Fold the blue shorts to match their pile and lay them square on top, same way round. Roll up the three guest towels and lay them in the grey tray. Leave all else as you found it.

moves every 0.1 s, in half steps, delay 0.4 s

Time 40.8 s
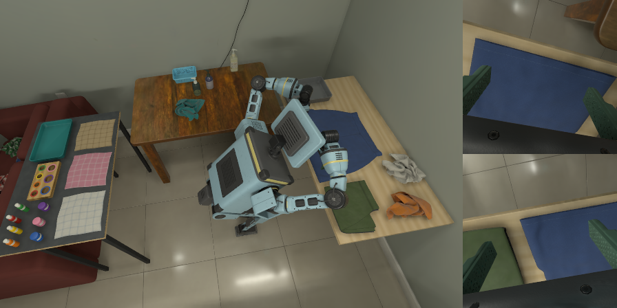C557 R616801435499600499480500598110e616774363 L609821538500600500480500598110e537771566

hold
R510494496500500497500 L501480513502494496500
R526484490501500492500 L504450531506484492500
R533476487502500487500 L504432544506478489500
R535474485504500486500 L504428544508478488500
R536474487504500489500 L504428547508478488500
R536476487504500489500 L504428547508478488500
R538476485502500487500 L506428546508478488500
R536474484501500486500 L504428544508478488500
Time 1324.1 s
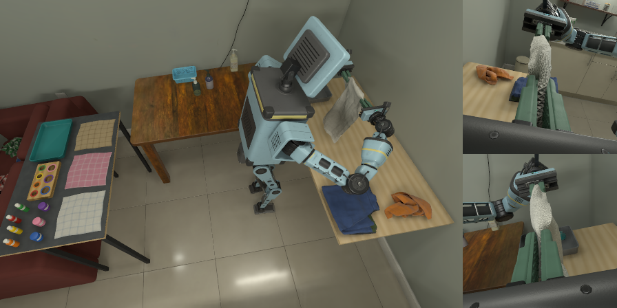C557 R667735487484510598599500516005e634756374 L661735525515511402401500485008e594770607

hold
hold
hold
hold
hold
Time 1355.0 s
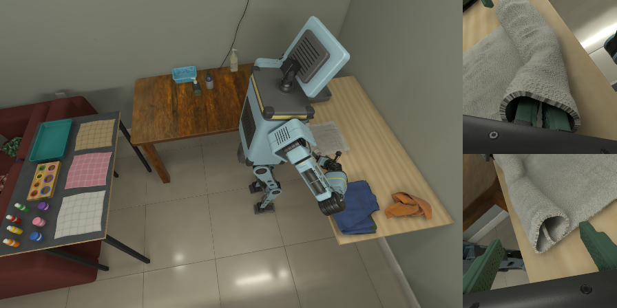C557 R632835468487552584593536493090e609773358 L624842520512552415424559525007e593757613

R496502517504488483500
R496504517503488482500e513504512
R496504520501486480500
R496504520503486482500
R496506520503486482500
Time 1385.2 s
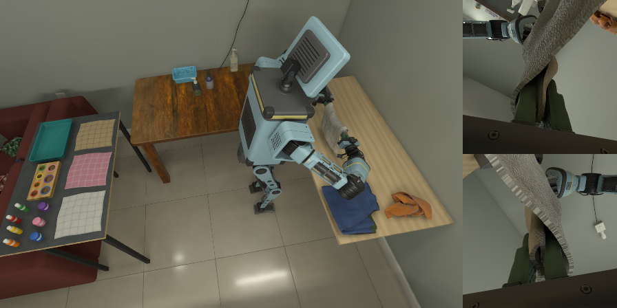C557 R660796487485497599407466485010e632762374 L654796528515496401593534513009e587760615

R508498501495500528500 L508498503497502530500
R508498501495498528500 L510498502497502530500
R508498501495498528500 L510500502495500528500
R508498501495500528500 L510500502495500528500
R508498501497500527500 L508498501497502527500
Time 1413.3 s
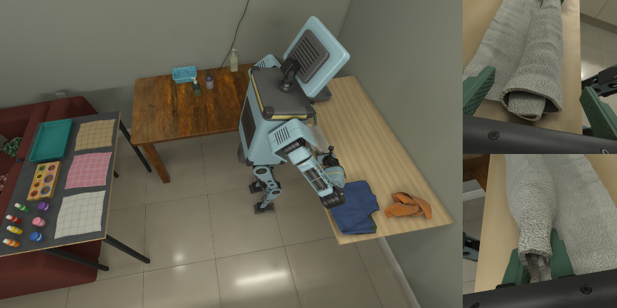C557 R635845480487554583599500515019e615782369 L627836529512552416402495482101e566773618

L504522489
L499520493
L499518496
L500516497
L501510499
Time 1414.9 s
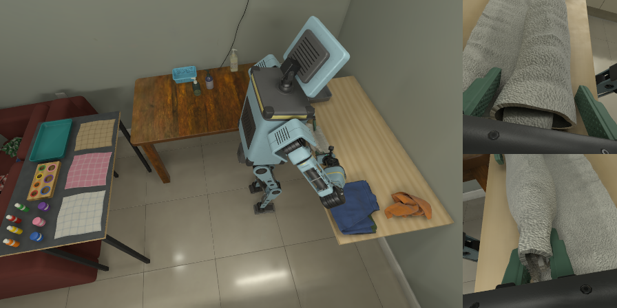C557 R635845480487554583599500515019e615782369 L628845522513554417401500485088e570779614

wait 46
L500500500500500500490
L500500500500500500490
L500500500500500500490
hold
hold
hold
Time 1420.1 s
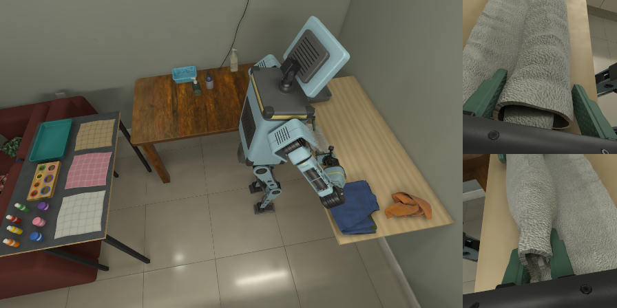C557 R635845480487554583599500515019e615782369 L628845522512555417401499485072e571779614

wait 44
L500500500500500500490
L500500500500500500490
L500500500500500500490
hold
hold
hold
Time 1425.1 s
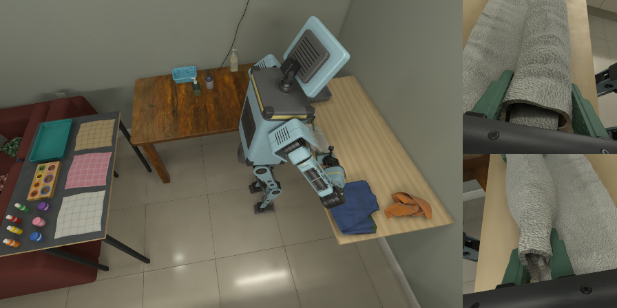C557 R635845480487554583599500515019e615782369 L628845522512554417401499485058e571779614

L500500500500500500490
L500500500500500500490
L500500500500500500496
hold
hold
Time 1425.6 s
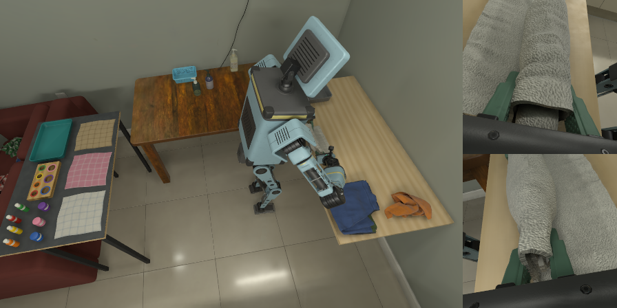C557 R635845480487554583599500515019e615782369 L628845522512554417401499485042e571779614

hold
L500500500500500500490
L500500500500500500490
L500502500500500500493
hold
hold
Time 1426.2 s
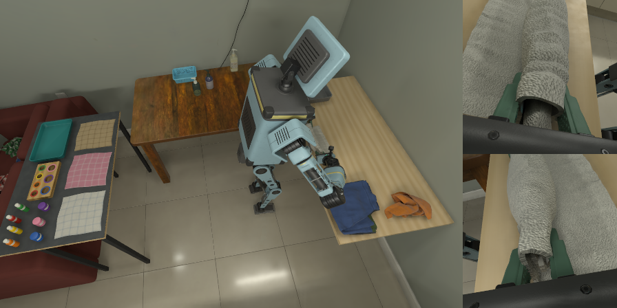C557 R635845480487554583599500515019e615782369 L628845522512554417401499485030e571779614

hold
L500500500500500500490
L500500500500500500490
L501502501500500500490
L501502501500500500490
L501502501500500500492
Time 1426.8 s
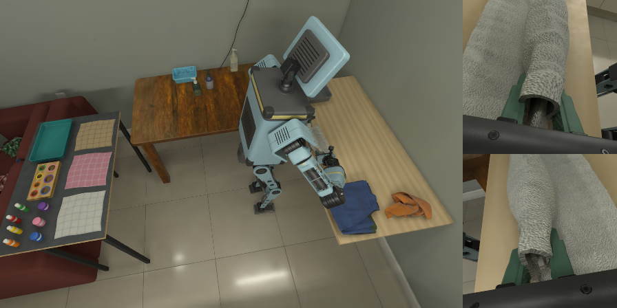C557 R635845480487554583599500515019e615782369 L627845522512554417401499485026e571779614

L501502501500500500491
L500502500500500500492
hold
hold
hold
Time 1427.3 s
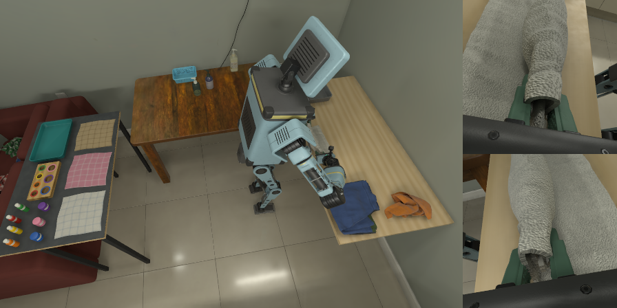C557 R635845480487554583599500515019e615782369 L628845522512554417401499485017e570779614

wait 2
R500490500 L501492501
R497478500 L501482501500500500500
R499474499503500500500 L501476499499500499500
R500472500 L501476499
R499472501503500500500 L501474499497500500500
R500470503504500502500e503488492 L501472499496500501500
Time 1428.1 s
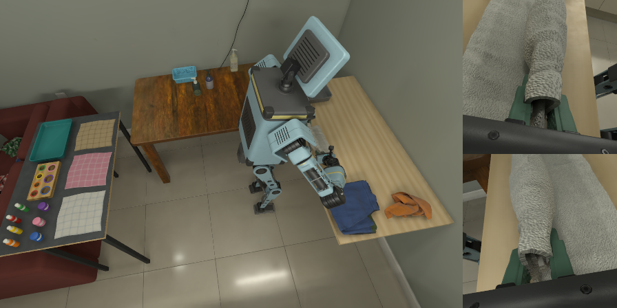C557 R634844480487554583599500515019e616782369 L628843522512554417401499485016e570779614

R501468501509502508500e495496491 L503470500488498505500
R503466500515504511500e485504489 L506466500483496507500
R507462502518506514500 L507462499481494509500
R508462503516506515500 L507462499480494510500
R510462502516504515500 L508462501480494510500
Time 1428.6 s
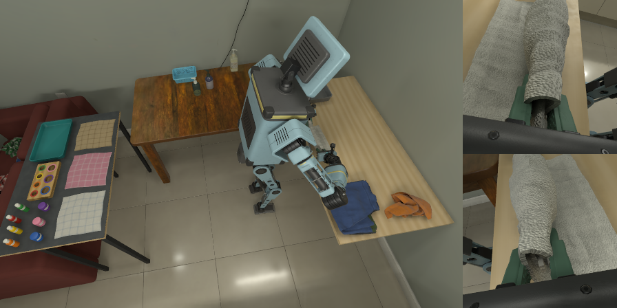C557 R634835480487550586599502514018e616778366 L628835522512550414401498484016e569776616

R510464502517504517500 L511466501480494510500
R510470502517506517500 L511470501479494513500
R508476503516506518500 L510476499481494514500
R507482502509506522500 L508482501485494519500
R506486500503506524500 L507486502489494523500e507494502
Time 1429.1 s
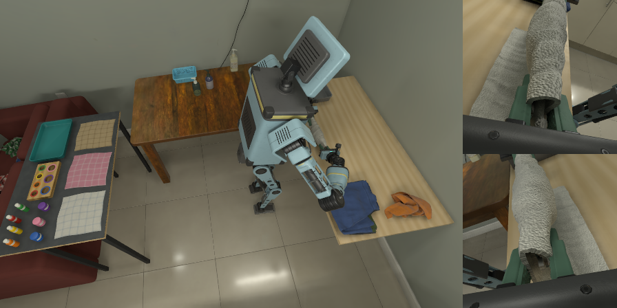C557 R637826481485536592599513511018e612780365 L630826522514536408403487481016e567777616

R506488500501504526500 L504486502491496524500
R506488500503504527500 L504488502491496524500
R507488502503506527500 L507490502491494526500
R508488501501506528500 L507488502491494526500
R507488499501504528500 L504488502490496528500
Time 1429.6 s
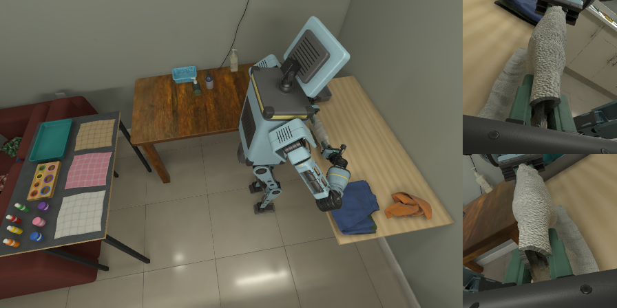C557 R639820481485525596595532507017e610783365 L633820522514525404408468479016e567778616

R504490499501504528500 L504490502491494529500
R504490499501506528500 L507492502491494529500
R506490500502506530500 L507490502490494528500
R507492499501506531500 L504492502490494528500
R507492499501506531500 L504492502491494529500
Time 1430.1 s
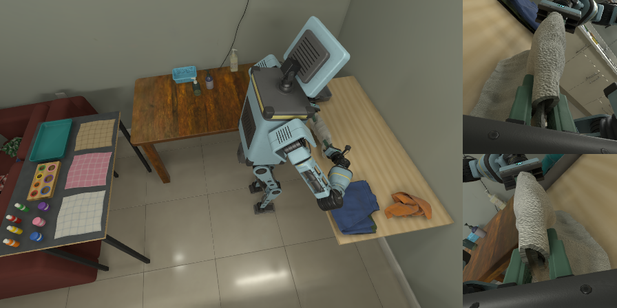C557 R640817482483519597582557504017e612782366 L634817522512519403421443479016e569777616

R506494498501506531500 L507492502490494531500
R504494499501506531500 L507494502490494531500
R506494500502506533500 L505496503490494531500
R507496499502506533500 L505496503490494531500
R506498498499506533500 L505498503490494531500
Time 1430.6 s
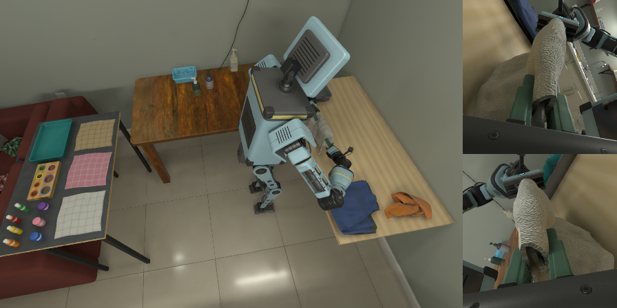C557 R642815482483514598565576501017e612782366 L636815522513514402438424481015e570777616

R507498499499506533500 L505498503491494532500
R509498498499506533500e508492501 L505498503492494534500
R509500498498504534500 L507500505492496534500
R509502498496502535500 L507500505494498535500
R506502498496502535500 L507502505495498534500e513488502
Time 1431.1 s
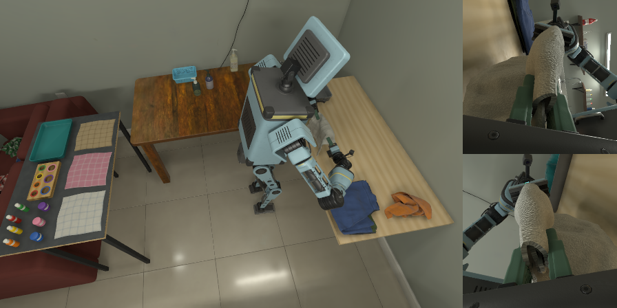C557 R643813483484508598539592498016e613782367 L637814522514509401463408487015e571777615

R506500498495504534500 L508502503495496534500
R507500499494504535500 L507500502495496537500
R509502498494502535500 L505500503495496537500
R509500498496502535500 L507502505495498534500
R507502499496504535500 L507502505495498534500
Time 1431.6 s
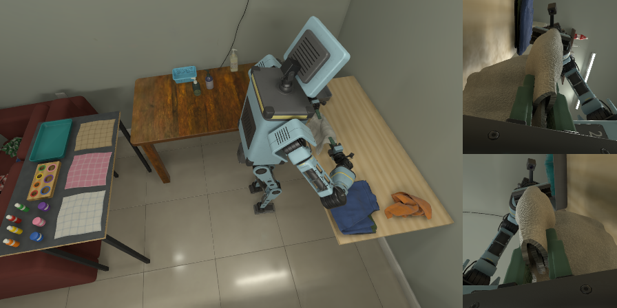C557 R645813483484506599505600495016e616780368 L640813522514507401497400493015e574776615

R507502499496504535500 L507500505494496535500
R506500498495502534500 L505500503494496535500
R506500498494502535500 L507500502495498537500
R509502498495502537500 L507502502496498535500
R509502498495504537500 L505502503495496534500
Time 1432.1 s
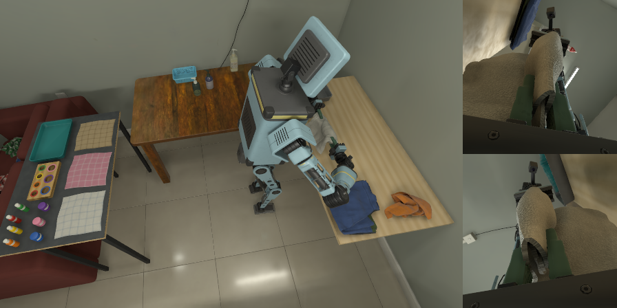C557 R647813483484505599476597491016e618779369 L641813523514506401526403498015e576774615

R506502498495504534500 L505500503494496535500
R504500499495502534500 L505502503495498537500
R506502498495502537500 L505502503496498535500
R506502498495502537500 L505502503495498534500
R504502499495502534500 L504502504494496535500
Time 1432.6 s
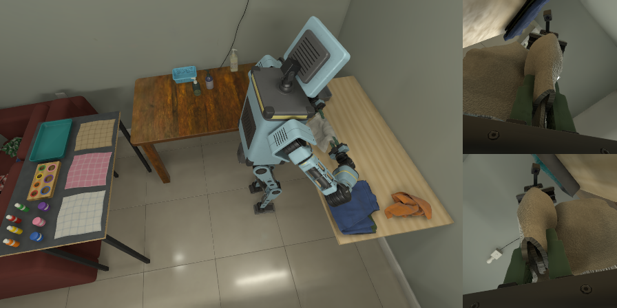C557 R649813483485505599446583488016e620777370 L643813523514505401555417504015e578773614

R504502499495502534500 L503500503495496537500e510486502
R503500497494504535500 L503500503496498535500
R503502497494504535500 L503502503497498532500
R501504499494502535500 L501504501498496534500
R501504499494502532500e513484502 L503504503498496534500
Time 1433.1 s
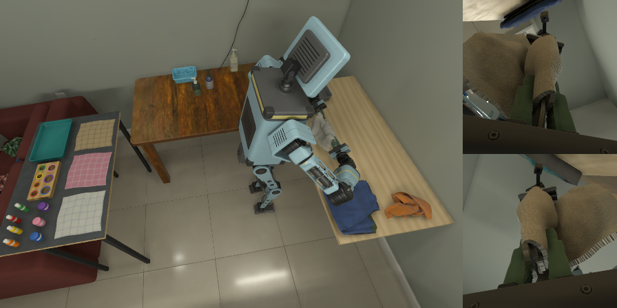C557 R650813484484504599422561485016e622776371 L644813523515504401579439509015e580772614

R503506497492502531500 L503506503498498534500
R503508497491502532500 L503508503498498534500
R503508497491504532500 L501508501499496533500
R501508499492504531500 L501508501500496530500
R500506497496502520500 L500506503499498520500
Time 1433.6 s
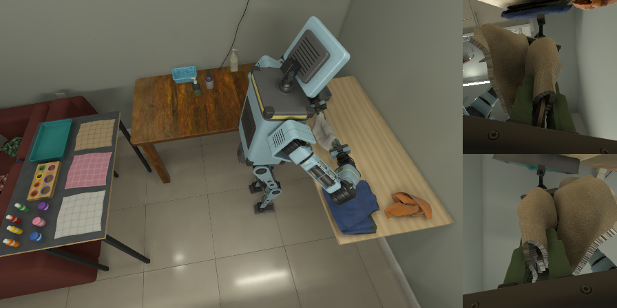C557 R651814484485504599407534485016e625773371 L645814523516505401593467513015e583769614

R500502497498500507500
hold
L499500501501500501500
hold
hold
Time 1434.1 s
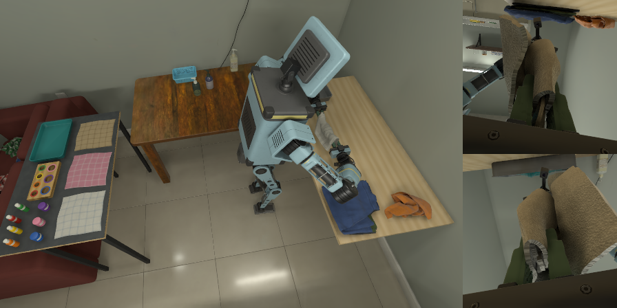C557 R652815484486506599402511486016e626771372 L646815523516507402598489515015e584768614

hold
hold
hold
hold
hold
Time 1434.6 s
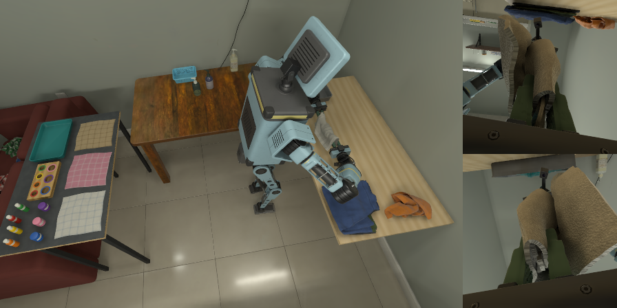C557 R652815484486507599402511485016e627771372 L646815523516507402598490515015e584768614

R499508496496500514500 L498504504500500516500
R500512494491502526500 L498508504500500527500
R502512496490502531500 L500510503498498531500
R502512496492502531500 L501512504498498531500
R500512497492502531500 L500512506499498533500
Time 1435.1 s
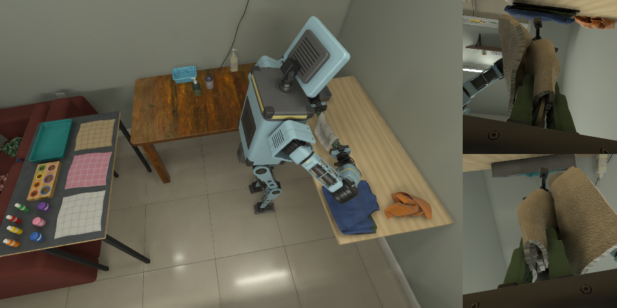C557 R652815484486507599402509485016e627771372 L646815523516507402598491515015e584768614

R500512497491502529500 L498512504501498531500
R502512496493502528500 L500512503500496530500
R500514494493502528500 L500512503500496530500
R499514496488504526500 L498514504504496529500
R499516496484506525500 L497516503507496526500
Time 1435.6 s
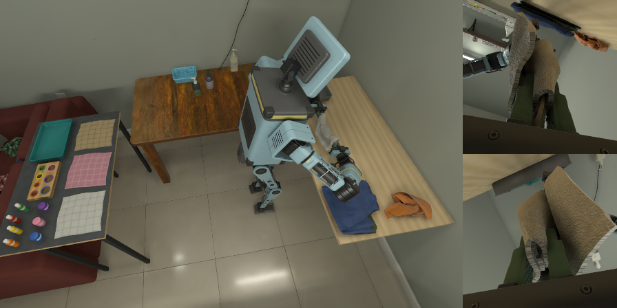C557 R652818484485510598403478487016e629769374 L646818524515510402596522516015e587767613

R496518496484506525500 L494518502510496526500
R493520495484504522500 L493518504508496527500
R492520494484504522500 L490520504508494525500
R491522492484504522500 L489522502508494525500
R489522494484504522500 L489522502508496525500
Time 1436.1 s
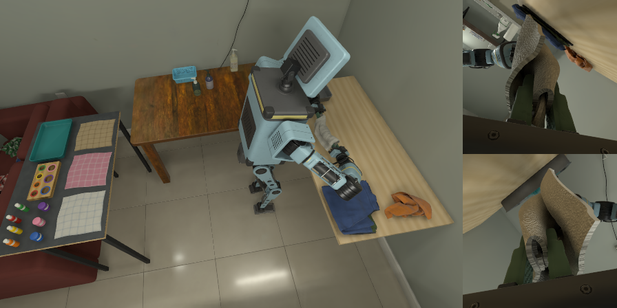C557 R652821484486515598410457494016e630767374 L645821524515515402588543520015e588765613

R489522494485504519500 L490522504510496523500
R489524494482504516500 L487524503513496521500
R486528493481504514500 L484526503514496519500
R485528492480504510500 L481528503517496517500e513478499
R482530492480504507500 L481530503519496513500e514476498
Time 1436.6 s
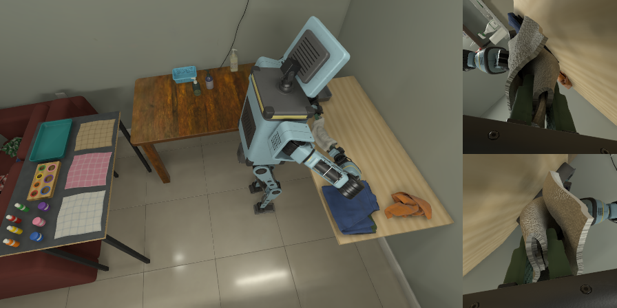C557 R649827483486525596420440504016e632764375 L643826523515525404575560527015e589763613

R481530490478504506500 L480530502519496513500e511480498
R481530490478504506500 L479530503519496513500
R482528492480504504500 L479528503519498510500
R481526493481502503500 L480526504518498508500
R481524490481502503500 L480524504517498507500
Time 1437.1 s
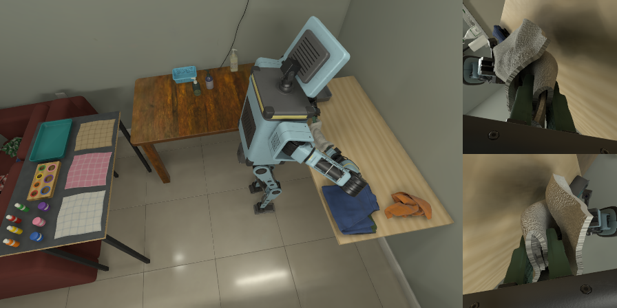C557 R645833483486539591427434517016e634761377 L639833522514539409564566538015e592759613

R484520490483502502500 L481520503515498505500
R491514492 L487512503
R496506493494500500500 L494506505507500502500
hold
R501502492496500498500 L500502506
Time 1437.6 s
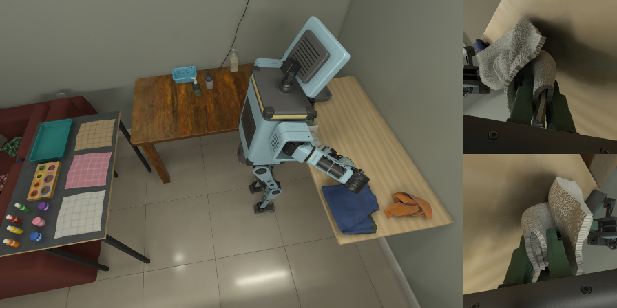C557 R640840482487552585430434529016e637758379 L633840522512552415558565549015e595756612

hold
hold
hold
hold
L500500500500500500500
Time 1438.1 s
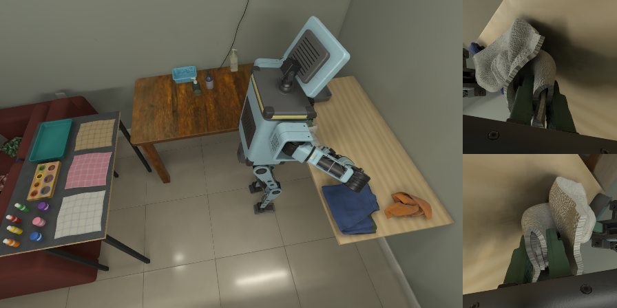C557 R638841482487554583431435531016e637757380 L632841522512554417557565551015e596755611

hold
hold
R502502496
L498502504503500500510
L498502504503500500508
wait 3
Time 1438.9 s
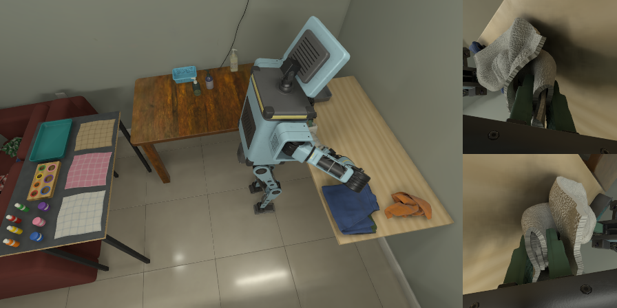C557 R639841481487554583430435531016e637757380 L633840521512553416557565550015e596755611

hold
hold
L498498507
L498496515503500500500
L497494518
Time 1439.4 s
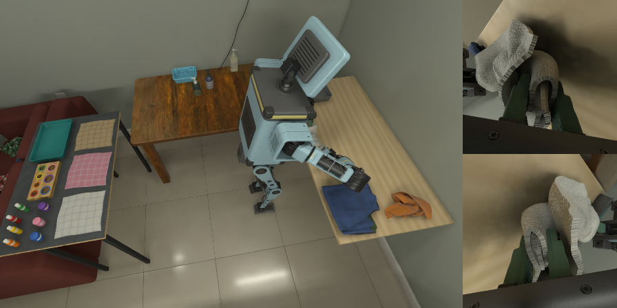C557 R639841481487555583430436532016e637757380 L632841521512554417557565551024e596755611

L497492518
L497490521
L497490524
L497488524500504497500
L496488522502506493500
L496488522502506490500
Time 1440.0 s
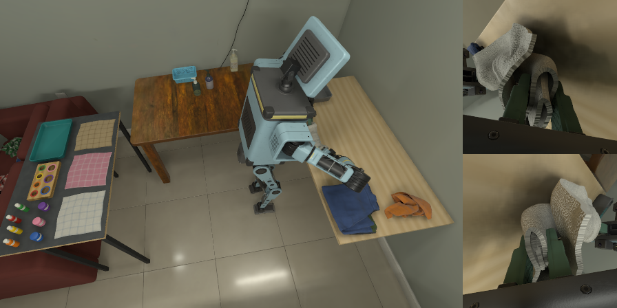C557 R639841481487555583430436532016e637757380 L632839524512555417557564551024e594753613

L496486522501506492500
L497488524501506492500e478494514
L497488521501506492500e477498513
L497490518502506493500e478498511
L499490517502504493500
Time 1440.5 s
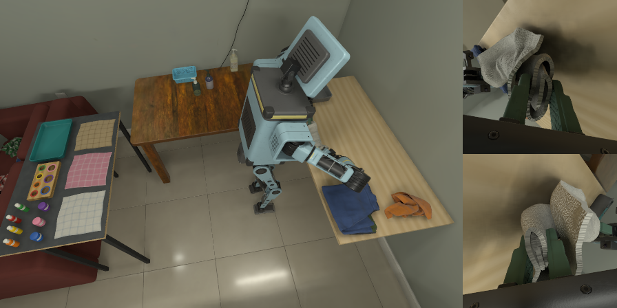C557 R639841481487555583430436532016e637757380 L631836530512555418561561550023e591749616

L498494515500504494500
L498494513500504494500
hold
L499498501
hold
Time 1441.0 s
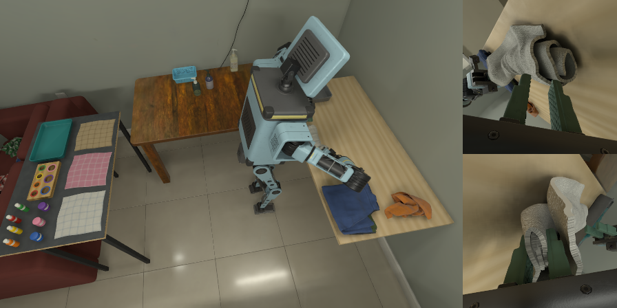C557 R639841481487555583430436532016e637757380 L630833536512555418568556547023e585747619

hold
L500490500504512483503e484506506
L500480500509522465505e475502511
L499474501511528458500
L500474500513532457503
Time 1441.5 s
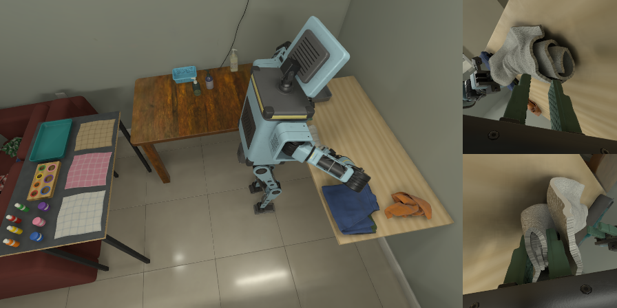C557 R639841481487555583430436532016e637757380 L630832538512555417570554546023e583747620

L501472499516534454500e490482506
R500500500 L499474499518538454504e485488508
L497476500520540453500
L499478501520542450505
L500478497520546450500e496492501
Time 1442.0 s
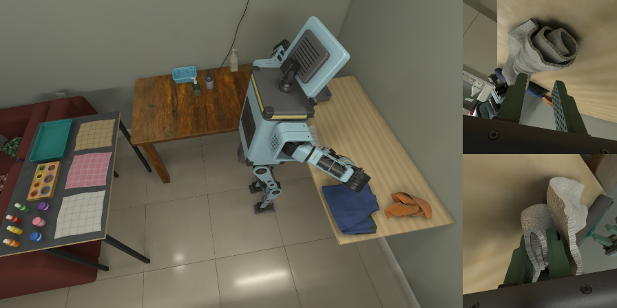C557 R639841481487555583430436532016e637757380 L630826538512559420593522530031e579745622

L499480493523550450506e500496500
L500482484526554451500e516486494
L503482476527556452508e530482489
L503482468528558454500e542478481
L501486462531560457508
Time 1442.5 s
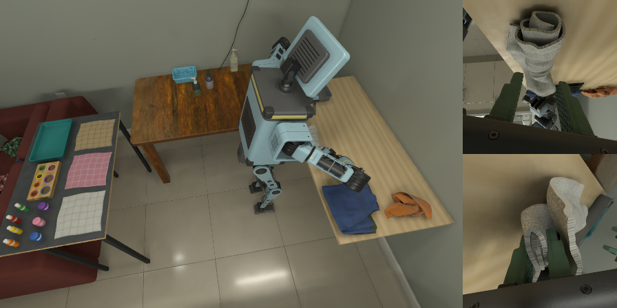C557 R639841481487555583430436532016e637757380 L629820537511568428596474490045e577742623

L504484459530562458500
L504488456529566461509
L504490456529568464500
L503494458529570466509e572466442
L501498459529574469500e571464435
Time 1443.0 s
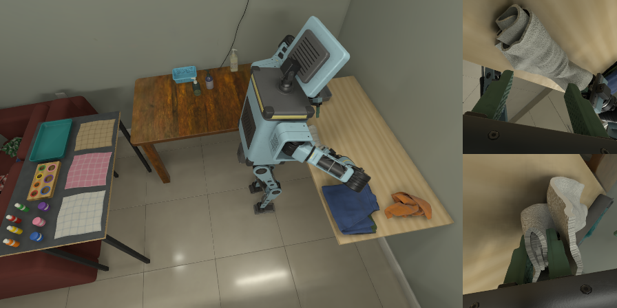C557 R639841481487555583430436532016e637757380 L630815529508582443555449434062e586736619

L502504460529576472511e567470430
L502510460526580475500e564476425
L502516460525584478510e562478419
L501520462525582483500e555486414
L501520462524578484507e548490415
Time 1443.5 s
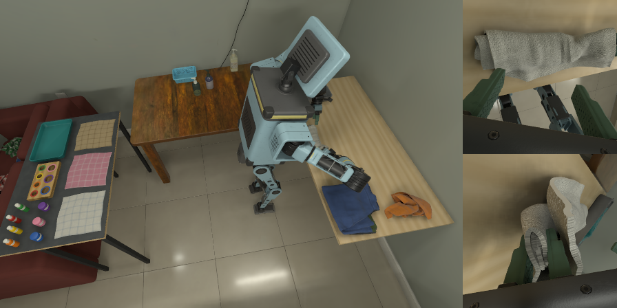C557 R639841481487555583430436532016e637757380 L630814518505593463482465408086e605728605

L501524465520570490500e539496423
L500528470517560493500e531504430
L501524477514548495500
L500524482511536498500
L501524486507526499500
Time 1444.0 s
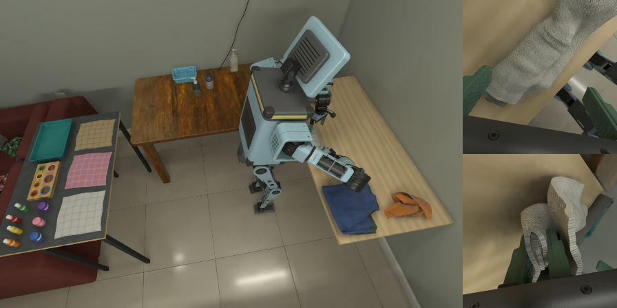C557 R639841481487555583430436532016e638757380 L631819507502599484417493444108e621723583

L501526489506520500500
L500526494506514500500
L499524496503510500500
L500514497
hold
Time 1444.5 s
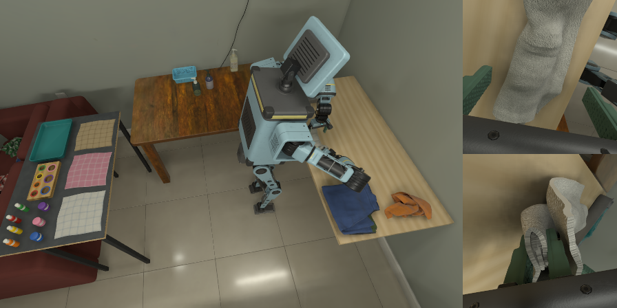C557 R639841481487555583430436532016e638757380 L631826501501600494402499479108e627725568

hold
L500510500
L500518500
L500524500
L501526501501500499500
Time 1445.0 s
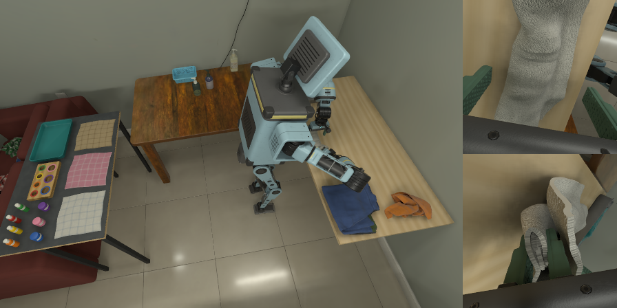C557 R639841481487555583430436532016e638757380 L631830500500600496401500485108e629729564

L500530503
L500532503e501530501
L501532501e499542508
L501532501e498538507
L501530501
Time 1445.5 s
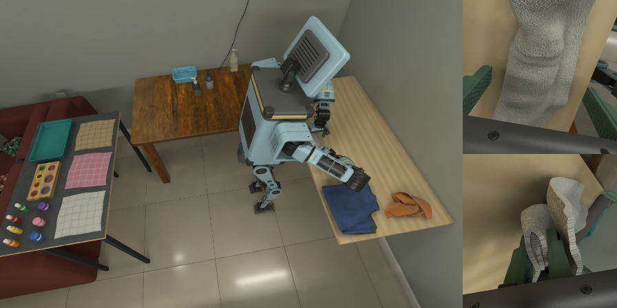C557 R639841481487555583430436532016e638757380 L631836501500600497401500485108e629732563

L501528501
L500524500
L500520500e497526505
L500512500
hold
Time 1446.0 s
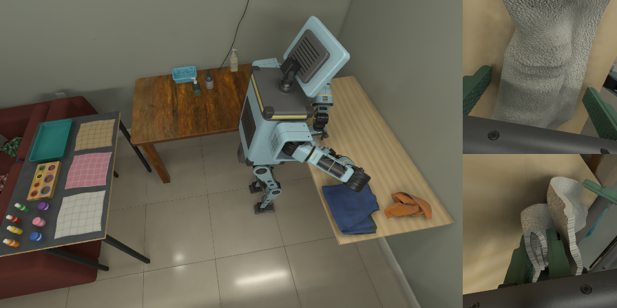C557 R639841481487555583430436532016e637757380 L631844501501600497401500485108e629741564

hold
hold
L500500500500498500489
hold
L500500500500500500500
hold
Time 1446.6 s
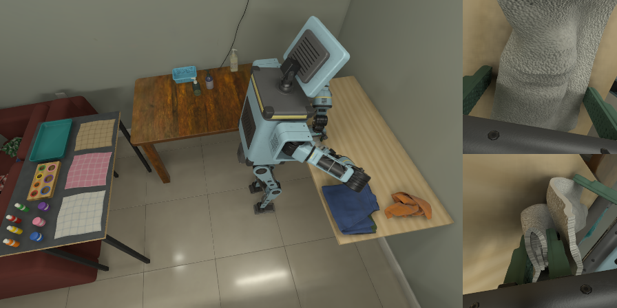C557 R639841481487555583430436532016e637757380 L631848501501600497401500485108e629746564

hold
L500500500500500500487
hold
hold
hold
L500500500500500500490
